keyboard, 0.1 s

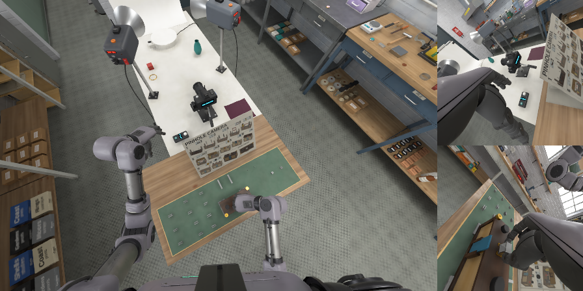R 99 816 5, -20 94 28, -96 -13 -25, 7, tips 14 30 124, 22 61 125, 5 44 65, -12 41 57, -27 39 53. L -285 620 251, 0 100 0, -29 0 -96, 96, tips 15 12 123, 26 -105 124, 5 -106 125, -16 -106 122, -40 -102 103. Base. Head -3 69. Camera 939, 0 93 36, 100 0 0

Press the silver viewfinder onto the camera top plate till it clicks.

R> f1 w1 x7
